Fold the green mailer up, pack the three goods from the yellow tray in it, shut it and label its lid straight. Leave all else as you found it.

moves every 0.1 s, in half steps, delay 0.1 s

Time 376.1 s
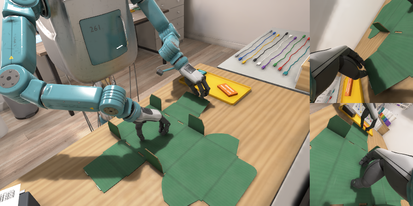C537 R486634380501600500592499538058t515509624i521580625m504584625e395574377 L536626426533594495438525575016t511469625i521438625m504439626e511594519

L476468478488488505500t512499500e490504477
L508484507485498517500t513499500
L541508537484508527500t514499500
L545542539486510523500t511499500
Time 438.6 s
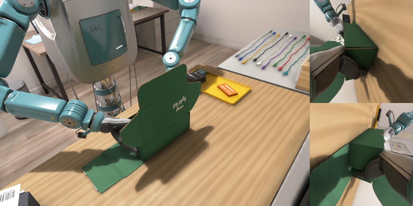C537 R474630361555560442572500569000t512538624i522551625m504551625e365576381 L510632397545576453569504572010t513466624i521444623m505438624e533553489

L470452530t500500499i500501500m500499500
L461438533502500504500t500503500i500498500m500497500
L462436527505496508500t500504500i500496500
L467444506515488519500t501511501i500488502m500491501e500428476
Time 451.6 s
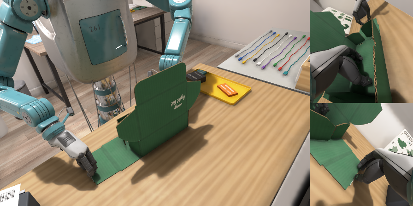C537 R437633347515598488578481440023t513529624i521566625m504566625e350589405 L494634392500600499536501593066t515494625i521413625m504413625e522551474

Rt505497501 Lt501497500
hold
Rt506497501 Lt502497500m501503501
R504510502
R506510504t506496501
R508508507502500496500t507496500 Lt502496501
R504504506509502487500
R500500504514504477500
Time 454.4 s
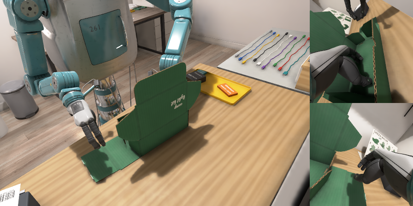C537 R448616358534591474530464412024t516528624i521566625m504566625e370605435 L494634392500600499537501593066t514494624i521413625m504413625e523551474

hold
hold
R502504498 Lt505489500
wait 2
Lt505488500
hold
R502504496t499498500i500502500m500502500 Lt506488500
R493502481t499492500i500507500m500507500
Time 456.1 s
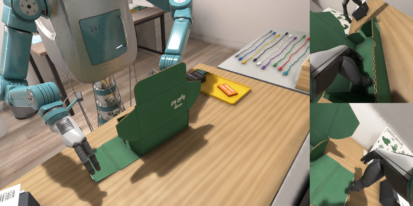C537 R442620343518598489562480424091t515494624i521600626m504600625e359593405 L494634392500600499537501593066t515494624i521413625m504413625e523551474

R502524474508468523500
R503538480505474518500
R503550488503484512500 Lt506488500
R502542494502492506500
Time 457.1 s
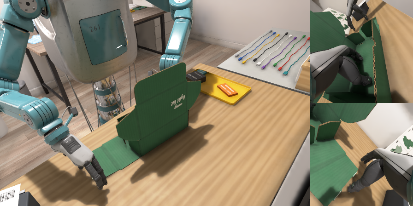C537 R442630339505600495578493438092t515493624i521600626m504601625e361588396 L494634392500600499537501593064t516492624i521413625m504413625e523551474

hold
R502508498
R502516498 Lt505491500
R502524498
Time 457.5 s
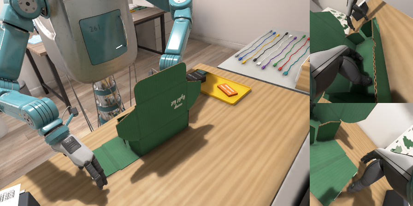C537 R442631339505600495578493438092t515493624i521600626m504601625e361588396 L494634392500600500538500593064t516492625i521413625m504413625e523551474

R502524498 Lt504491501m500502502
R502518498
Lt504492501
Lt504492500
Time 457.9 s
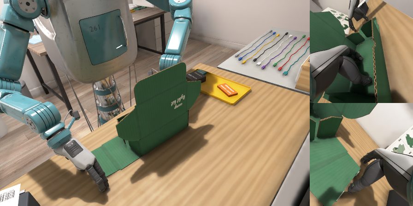C537 R442634339505600495578493438093t515493624i521600626m504601625e362589397 L494633392500600499537501593064t515492625i521413625m504413626e523551474

hold
R500508500 Lm500501501
R504508502 Lt504492500
R508508507 Lt504493500
R511508509t502501501
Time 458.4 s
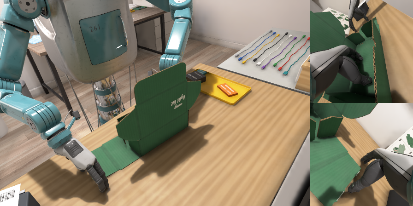C537 R443634340505600496578494438093t513493624i521600626m504601625e362589397 L494633392500600499537501593064t515492625i521413625m504413626e523551474

R513508509
R510508507t504502501 Lt504493500
Rt505503501 Lm500500501
R504500502500502498500t506503501
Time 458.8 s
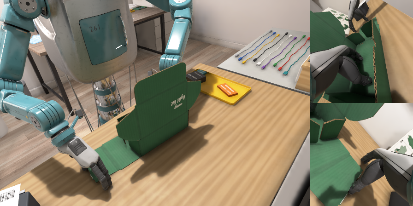C537 R444634341504600495578494438094t511492624i521600626m504601625e363590397 L494634392500600499537501593064t515493625i521413625m504414625e523551474

R504492500t507504501
R506486500502504494500t508503501
R506480500507504490500t508503501
R506480500509504489500t509503501 Lm501500501
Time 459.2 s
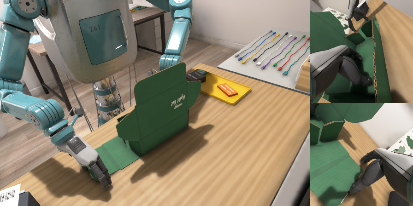C537 R444632341507600496577493437093t512493624i521600626m504601625e362589397 L494634392500600499537501593065t515493624i521413625m504414625e523551474

R506480500511504487500 Lt503493500
R506478500513510483500t510504502 Lm501499501
R504474500516520479500t511504502
R508472503511530483500
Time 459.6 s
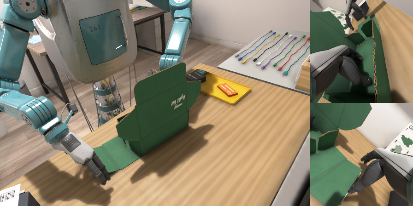C537 R445627341517598504573490433093t513492624i521600626m504601625e360589398 L494634392500600499537501593065t516493624i521413625m504413625e523551474

R512472507505536490500t511504501 Lm500499501
R511476511500540496500
R511478515498542498500 Lt503494500
R512480521498538500500t503500500
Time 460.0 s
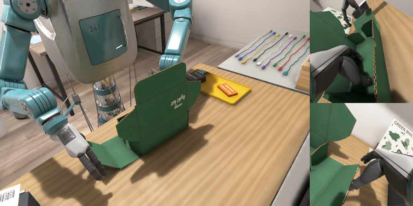C537 R446621343524597501553488416089t520496625i521600626m504601625e364595404 L494634392500600499537500593065t516492624i521413625m504413625e523551474

R516484527496532500500t501499499 Li499500500
R522488532492522497500t499498499 Lt502494501i499500501
R525492536490512497500t498496499
R520496526494504498500t498496499 Lm500500502
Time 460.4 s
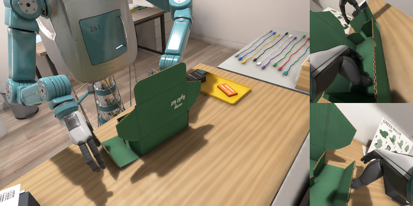C537 R449617349525597492536483408088t520497625i521600626m504601625e370600411 L494634392500600499537501593065t515493624i521413625m504413625e523551474

R511502511t499495499
Rt499495499
Rt500495499 Lt503495500m500499501
Rt501495499
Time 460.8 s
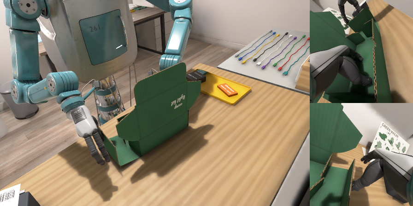C537 R451616351526596490535481408091t515495624i521600626m504601625e371600413 L494634392500600499537501593064t515493624i521414626m504414625e523551474

Li500500499
R502504500498500500500t501501500i500497500m500497500
R500506502496498498500t501506501i500497501m500498500
R496510504494496496500t501516502i500491501m500495500 Li500499500
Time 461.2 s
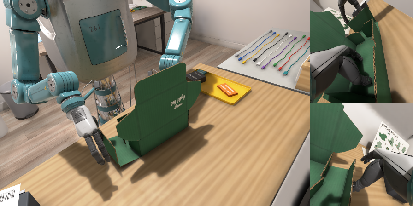C537 R451617352526596489536480409087t514496625i521598626m504599625e370600413 L494634392500600499537501593064t515493624i521414625m504414625e523551474

R494512504494496496500t502529501i499483502m500491500
R492514503492496495500t502528500i499483501m500490500
R492514501492494495500t503532495i499480499m500488499 Lm500498501
R490514503492494493500t501489499i501501498m500494500 Lt502495501m500498502
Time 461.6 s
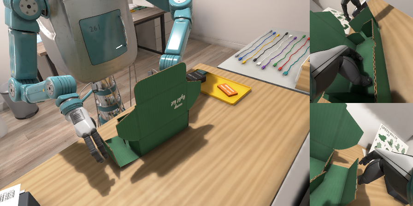C537 R449619353530594485539474412041t515527625i520578627m504588625e364600417 L494634392500600499537501593065t515493624i521413625m504413625e523551474

R490514503492496493500t500477499i501508498m500498500
R492516503492496495500t499480500i501502499m500492501
R494520506492494495500t500486498i500501499m500497500
R494524506492494495500t500502500i500496500m500497500
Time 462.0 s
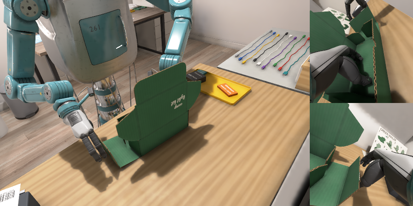C537 R447622354535592481541467415057t515509624i521580626m504581626e359599421 L494634392500600499537501593065t515493625i521413625m504414625e523551474

R495526508492496495500t501504501i500499500m500500499
R499528510492496495500t501515500i500493500m500496500
R501530512492494495500t502525497i500486498m500492499 Lt502496500m501497501
R499530510492494495500t502525495i500485497m500491498
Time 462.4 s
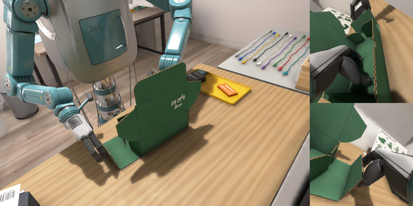C537 R446627356539589477543461419039t515521624i521574625m504577625e356599426 L494634392500600499537501593065t515493625i521413625m504414625e523551474

R497530510492496495500t503533489i499478494m500485497
R499528510494496498500t502523491i499483495m500487497
R505518508496498498500t498483505i500509503m500501502 Lt502496501
R508504503t498470509 Lm500497502
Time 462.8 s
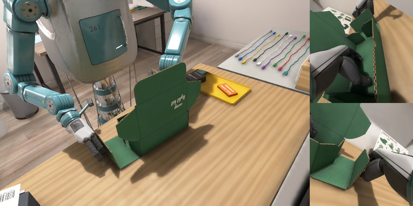C537 R446632358542587475545456422001t517545618i520558622m504564623e355599430 L494634392500600499537501593065t515493624i521413625m504413625e523551474

R506490500498500500500t498467508 Li500501500
R506482500496498500500t499478502
R506478502494498500500t500487500
R506478502t500494499
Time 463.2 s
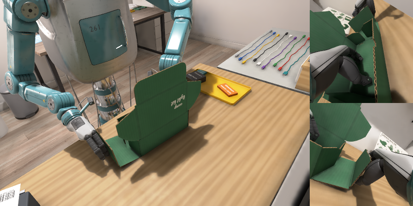C537 R447628359543586473545454424045t514511625i521571625m504571625e355599430 L494634392500600499537500593064t515493625i521414625m504414625e522551474

R508478503496498500500t501500499
R512474505494498500500t501509499i500497500m500499500 Lt502497500
R515468509494496500500t501517498i500495499m500497499 Lm500496501
R521462516492496499500t501516498i500494499
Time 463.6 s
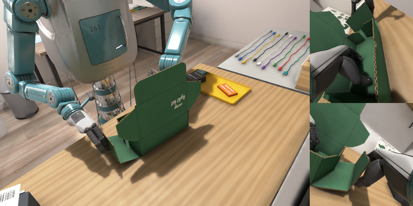C537 R449622361544585471546451426038t515516624i521569625m504570625e355600431 L494634392500600499537501593064t515493624i521414625m504414625e523551474

R525462518492496499500t501513499
R528466522492496499500t501509499i500496499m500499500
R532470522492496499500t501508499m500499500
R534476525492492497500t501508498i500497499
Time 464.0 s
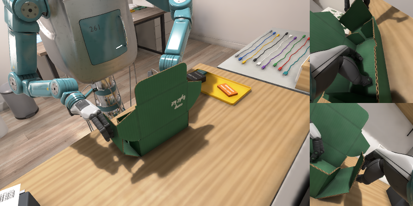C537 R455614365545583466548446431021t515530623i520564624m504568624e359601433 L494634392500600499537500593065t515493624i521413625m504413625e523551474

R536482525494482500500t501503500i501500500 Lm500495502
R538486525496476504500t501489503i501508502m500504501e490490449
R540490525496472506500t501485503 Li501500500
R529498518498480504500t501484502i500506501
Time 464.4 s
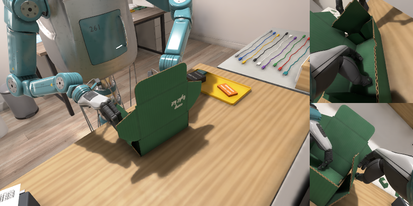C537 R463610371549582470559444442028t514527624i521569625m504570625e358600424 L494634392500600499537501593064t515493624i521413625m504413625e523551474

Rt502488501
hold
Li499500500
R502502498t503493501 L502502498500500500500t502498501
Rt503494501
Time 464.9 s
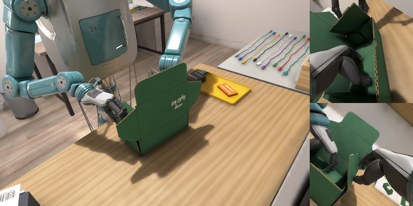C537 R464610372549582471561444444035t514521624i521571625m504572625e358599422 L494634392500600499537500593064t515492624i521413625m504413625e523551474

Lt500501500
Lt499502499
Rt502496500 Lt498502499m500498500
R500504500500500500500 L498512504502500500500m500499500
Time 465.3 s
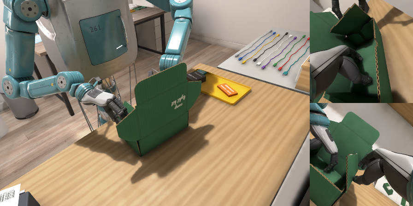C537 R464610372549582472561444444036t515520625i521571625m504572625e358599422 L494633392500600499537501593065t516492625i521413625m504411626e523551474

R502506502500496500500t501497500 L495528510504500500500
R502506504 L495534514m500499500
Rt501497501 Lm500499500
Rt501497501 L497534514t501500501m500500501
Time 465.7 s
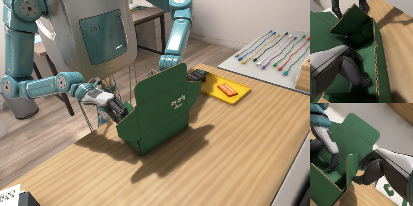C537 R465610373550582472562444446035t515521624i521571625m504572625e358599422 L493634392500600499536501593066t514493624i521413625m503411625e523552474

Rt501497501 Lm501501501
Lt502500501
R491506489t501494500i500503500m500502500 Li501500500m501502501
R470506476t501493500 Lm502502501
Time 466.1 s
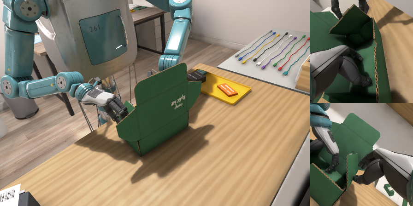C537 R464610372550582472562444446034t516522625i521571625m504572625e357598421 L493634392500600499536501593066t514493624i521413625m503411625e522552474

R454508465t501489500i500505500m500505500 Lt503501501m502503501
R449508462t501489500
R449506462t500490500i500505500m500505500 Lm502503501
R451504462t499498500i500504500 Lm502503501
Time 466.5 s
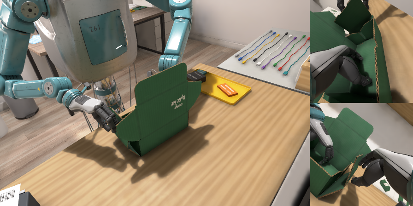C537 R453612365550582473562444445050t516511624i521576625m504577625e347592418 L493634392501600499536500593066t514493625i522414625m504412625e522552474

R462502471t499502500 Lt503501500m501503501
Rt499504500m500501500 Lt504501500m501503501
R498502496 Lm501503501
Li499500500m501504501
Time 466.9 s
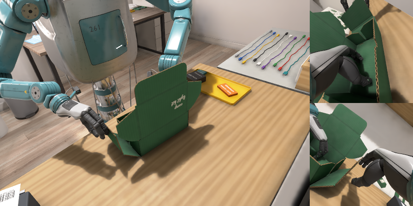C537 R448612362550582473562444446051t515514624i521579625m504579625e342588416 L493634392501600499537501593066t514493624i522414625m504412625e522552474

hold
R481502491498488502500t500498500i500502500m500502500 Lt504500501
R447502480494468504500
R432502471492454503500t500497500i500504500m500504500 Lt505500501
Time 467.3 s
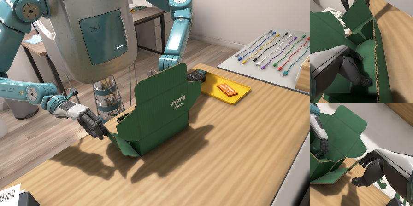C537 R443612360551582476568444454053t515513624i521580625m504580625e335578409 L493634392500600499537501593066t514493624i521413625m504412625e522552474

R440500470492448501500
R474500478492454501500t500498500i500502500 Lm501504501
R517502489494466502500
R544504495496474502500e544486447
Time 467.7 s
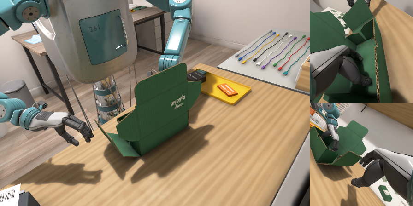C537 R437612357557582489580442481057t515511624i521583625m504583625e333554389 L493634392501600499537501593066t514493625i521413625m504412625e522552474

R538504497496482502500 Lm500505501
R518502499 Lt505500500
hold
Lt506499500
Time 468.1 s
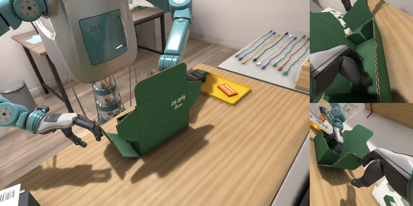C537 R442612357557582492581443489058t515511624i521583625m504583625e337554385 L493634392501600499537501593066t514494624i521413625m504413625e522552474

R502502498
Lt506499500
hold
R510502505500498500500t500499500
R525502514500494500500
R536502523502494500500i500501500m500501500
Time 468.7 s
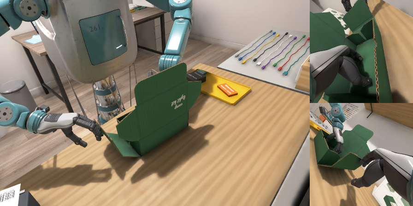C537 R443612358557582492581443490058t515510624i521583625m504583625e338554385 L493634392500600498537501593066t514494624i521413625m504413625e522552474

R538500525502494500500 Lt507498501m501506500
R538502525500490500500t500499500i500502500m500502500
R538502525500488500500
R538502523500486500500t500498500i500503500 Lm500506500
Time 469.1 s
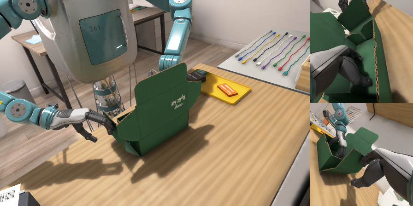C537 R451613363557582496582442495060t515510625i521584625m504585625e343557382 L493634392501600499537501593066t515494624i521413625m504413625e522552474

R538504523500484500500m500501500 Lt507498501
R541506521500482502500t500499500i500501500
R541508521500478502500
R541508519500472504500t500502500i500499500m500499500 Li501500501
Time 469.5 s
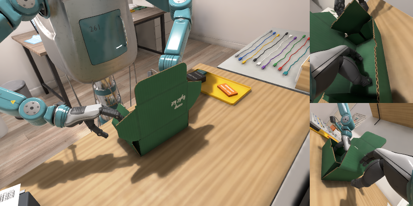C537 R459613368557582503582443505063t515508625i521586625m504586625e351557377 L493634392501600499537500593065t514493624i521413625m504414625e522552474

R541510517500468504500t500507500i500496500m500498500
R537510515499470510500t501514499i500491500m500495499 Lt508498500i501500500
R531512514497476518500t501522497i500485499m500491499 Lm500502501
R523514510494482526500t501520497i500486499m500491499
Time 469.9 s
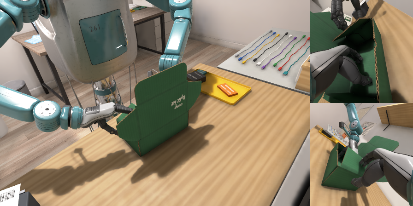C537 R467615373551585514582447523049t516517624i521581625m504582625e363555370 L493634392501600499537501593063t515493624i521413626m504416625e522552474

R518516505490486531500t499492501i501502500m500500501 Lm500500501
R516520505488488533500t500493501i500501500m500498501 Lt508499501
R512530503488490533500t500500501i500499500m500500501 Lm500499501
R504526496490494525500t501508499i500494500m500498500 Lm500498501
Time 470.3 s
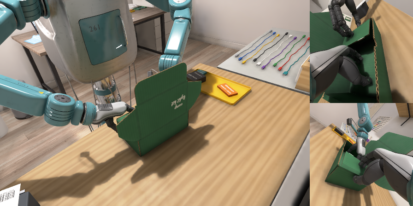C537 R470619374530595511588468535044t515518624i521576625m504577625e375545365 L494634392501600499537501593063t515493624i521413625m504416625e522552474

R498514496t500508499
R500506496500500504500t500505499 Lm500497501
Rt500504500i500497500m500497500 Li500501500
Lt508500500
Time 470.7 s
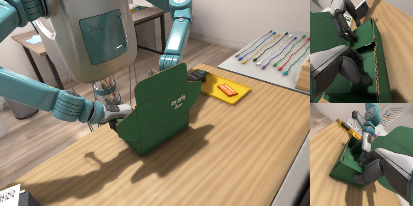C537 R469621373521597509590477538036t515523624i521572625m504577625e378543364 L494634392501600499537500593063t515492625i521413625m504416625e522552474

Rt500503500 Lm499496501
Lt509501500
Rt500502500i500499500 Lm499495501
R502504500498498500500t500501500m500499500
